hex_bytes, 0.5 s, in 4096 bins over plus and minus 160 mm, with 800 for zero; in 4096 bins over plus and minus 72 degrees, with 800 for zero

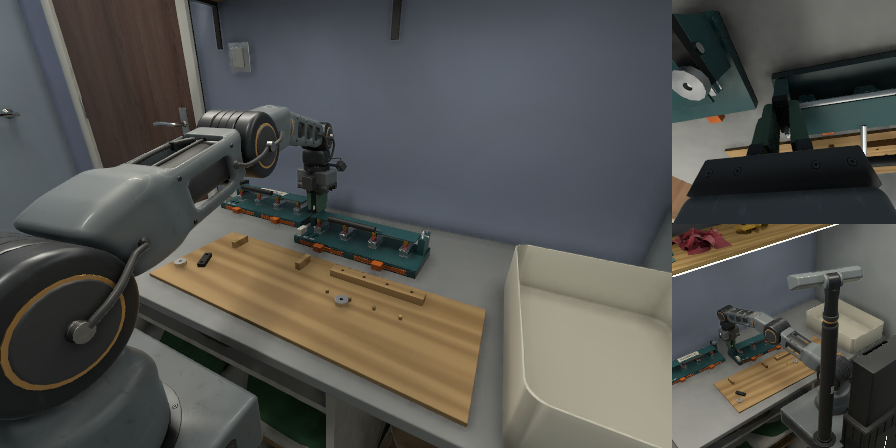R -48 300 792, 0 100 0, 86 0 -51, 15. Base. Camera 377, 0 41 91, 100 -1 0

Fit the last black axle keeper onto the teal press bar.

800800800800800800C4F800800800
